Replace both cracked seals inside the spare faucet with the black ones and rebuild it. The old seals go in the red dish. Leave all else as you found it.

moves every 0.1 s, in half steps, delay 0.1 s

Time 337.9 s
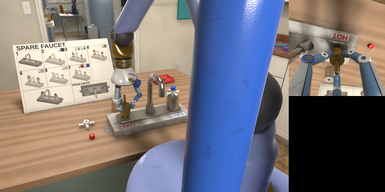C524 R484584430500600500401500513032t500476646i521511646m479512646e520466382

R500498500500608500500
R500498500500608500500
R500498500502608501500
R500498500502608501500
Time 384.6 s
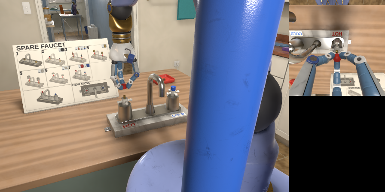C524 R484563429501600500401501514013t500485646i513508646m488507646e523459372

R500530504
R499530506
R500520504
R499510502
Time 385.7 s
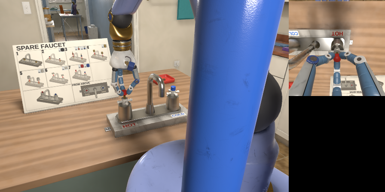C524 R484569430500600500401501514013t500485646i513508646m488507646e522461376

R500508500
R500508500
R500508500
R500510500
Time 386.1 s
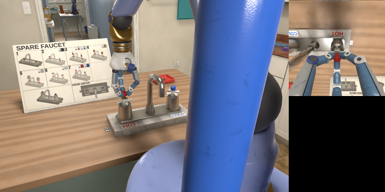C524 R484571430501600500401501514013t500485646i513508646m488507646e522462376

R500510500
R500508500
R500508500
hold
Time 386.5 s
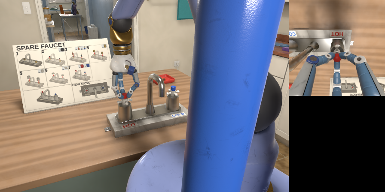C524 R484573430501600500401501514013t500485646i513507646m488507646e521462377

hold
Rt500508496i487493493m511496495
Rt500513494i482490489m517492491
R500504500t500513493i481489488m518492490
R500508500
R500512500i480489488m517492490
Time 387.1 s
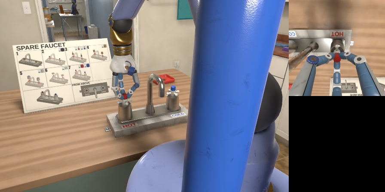C524 R484573430500600500401500514012t500486646i513507646m489507646e521462377

R500514500i481489488
R500516500
R500520500
R500522500
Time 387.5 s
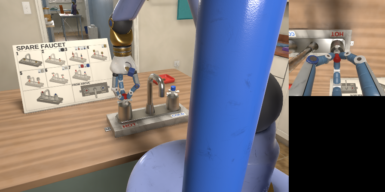C524 R484574430500600500401500514012t500486645i513507645m489506645e521463378

R500524500t500513494i482490490m517490490
R500526500
R499500502500500500500
R500500500
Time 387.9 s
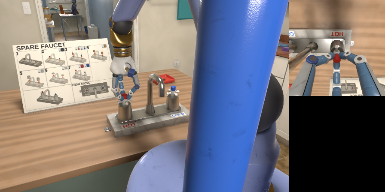C524 R484574430500600500401500514012t500485646i513506645m489505645e521463377

R500504500
hold
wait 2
R501502498
R501498498
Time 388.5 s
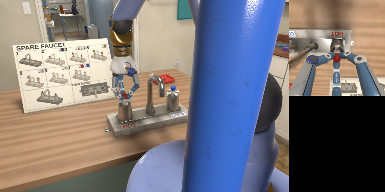C524 R484574430500600500401500514012t500485646i513506646m489505645e521462377

R501496498
R500494500t500514493i481490489
hold
hold
R500500500
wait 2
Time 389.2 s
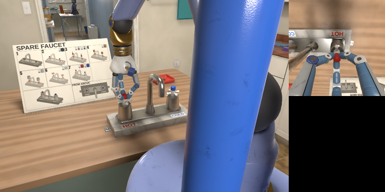C524 R484574430500600500401500514012t500485646i513507646m489505646e521462377

hold
R501496498t500512494i483491490m515493491
R501496498500498500500t500505498i493496497m507497497
R501496498t500499500i501500500m499500500
R500494500500502500500t500499500m499500500
R500486500t500498499i502501499m499501499
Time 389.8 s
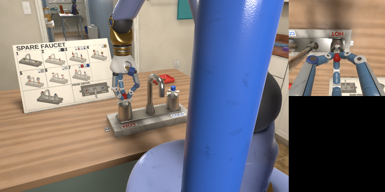C524 R484573430500600500401500514016t500483647i515508647m487506647e522462377

R500478500t500498499m499501499
R501468498t500496499i503502499m496502499
R501460498t500490500i508506500m490506500
R501454498t500485501i513508501m486509501
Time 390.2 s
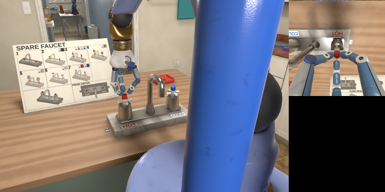C524 R484567430500600500401500514024t500479646i518509646m483508645e523460374

R504450497t500482501i516510501m483511501
R507438490t500482501i517510501m483511501
R512428482t500484500i515509500m484509500
R519424469
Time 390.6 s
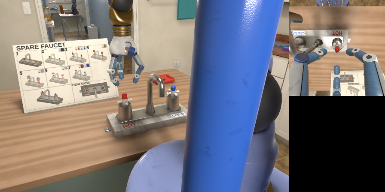C524 R485554428500600501401500514068t500457647i536521647m464520647e526455367

R523426460
R528432452m498502500
R533440443
R533456443
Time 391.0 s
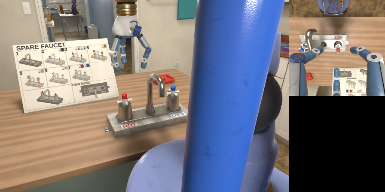C524 R491539418500600501401499514079t500452647i541524646m459524647e532449353

R531474446
R523498460
R516512474
R508512489
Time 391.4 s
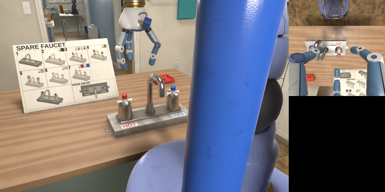C524 R496537410500600501401499514080t500452647i541524646m459524647e535447344

hold
hold
R500500500
hold
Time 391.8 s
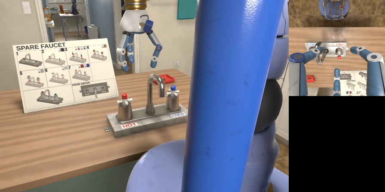C524 R496538409500600500401500514080t500452647i541524646m459524647e535447343

hold
hold
hold
hold
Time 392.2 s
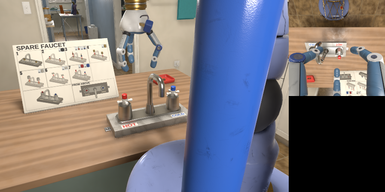C524 R496538409500600500401500514080t500452647i541524646m459524647e535447343

done
